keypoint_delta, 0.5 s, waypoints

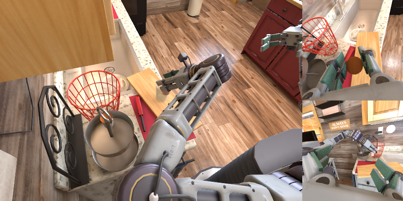R 498 371 534, -81 7 -58, -50 41 76, 112. L 79 510 474, -57 71 42, 59 0 81, 42. Camera 742, 3 81 59, 100 -4 0

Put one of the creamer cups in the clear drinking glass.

R501500501500500499499500499 L530517561488498490499498493
